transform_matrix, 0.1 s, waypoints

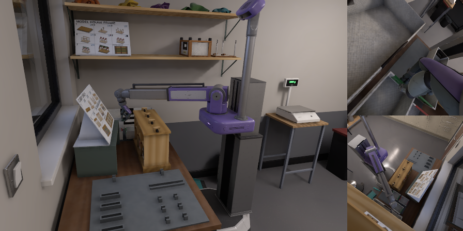R 676 -419 113, 39 3 -92, -92 -6 -39, 0, tips 16 39 123, 23 54 121, 8 53 123, -8 28 66, -17 30 57. Base. Camera 777 1434 757, -26 -91 -31, -96 27 3
matrix: 0.067 -0.919 0.389 0.676 -0.998 -0.061 0.030 -0.419 -0.004 -0.390 -0.921 0.113; gripper: 0.000; thumb: 0.016 0.039 0.123; index: 0.023 0.054 0.121; middle: 0.008 0.053 0.123; ring: -0.008 0.028 0.066; little: -0.017 0.030 0.057
base: 0.000 0.000 0.000

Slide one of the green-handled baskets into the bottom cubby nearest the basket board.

matrix: 0.050 -0.919 0.391 0.613 -0.999 -0.044 0.023 -0.428 -0.004 -0.392 -0.920 0.155; thumb: 0.017 0.059 0.114; index: 0.022 0.048 0.119; middle: 0.006 0.042 0.117; ring: -0.008 0.028 0.064; little: -0.017 0.031 0.058
